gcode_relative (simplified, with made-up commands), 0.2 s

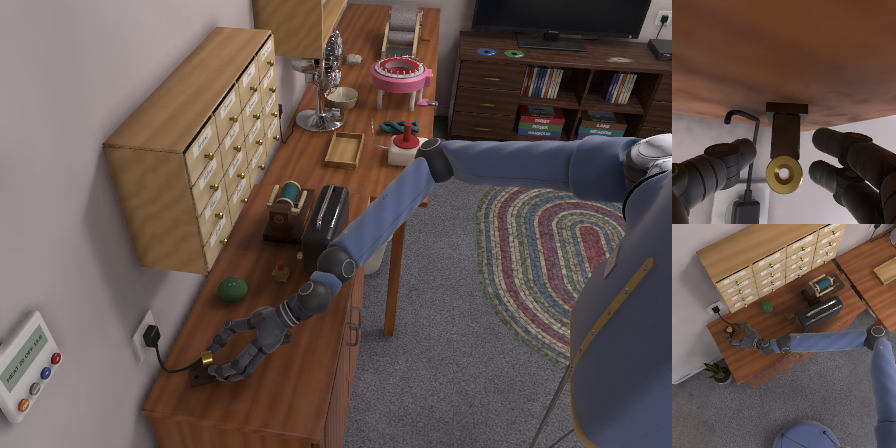R 916 126 52, 70 54 -46, -61 79 1, 46, tips 0 -35 177, 15 33 178, -15 33 178. Camera 423 762 1074, 24 -73 -63, -95 -32 0

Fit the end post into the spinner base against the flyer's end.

G91 G1 X5.2 Y4.1 Z-3.7 A0.0 B0.0 C0.0 S46.1
